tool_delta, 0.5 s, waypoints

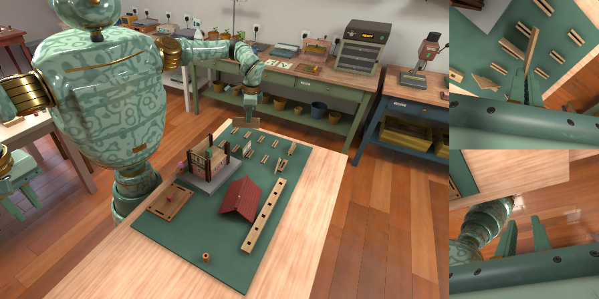R -416 433 319, -1 100 1, -50 0 -86, 24. L 101 539 841, 0 100 1, 10 -1 100, 3. Base. Camera 710, 0 64 77, 100 -1 0

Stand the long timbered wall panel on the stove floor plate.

R500500499 L535447469501500575497 B500500500
